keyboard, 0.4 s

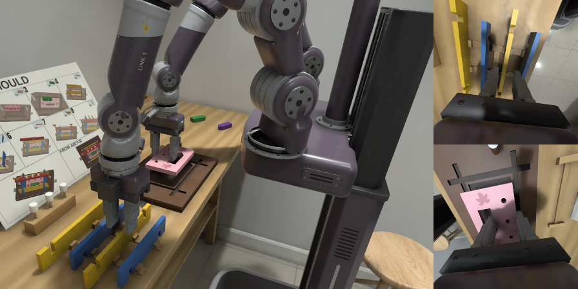R -109 428 811, 0 100 1, -95 0 31, 46. L -146 420 497, -1 100 0, 95 1 -33, 32. Base. Camera 494, 4 43 90, 100 -9 0

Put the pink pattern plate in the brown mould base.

R> d1 f14 s3 e1 x10
